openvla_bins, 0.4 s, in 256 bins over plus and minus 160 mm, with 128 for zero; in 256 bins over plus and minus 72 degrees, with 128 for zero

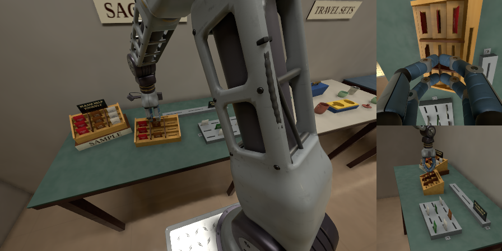R -164 -36 616, 0 72 69, -16 -68 71, 0, tips 18 -7 146, 18 7 147, -18 8 146, -18 -6 146. Camera 527, 0 -74 -68

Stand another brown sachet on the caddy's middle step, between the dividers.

128 148 147 129 128 128 1 128 128 128 128 128 128 128 128 128 128 128 128
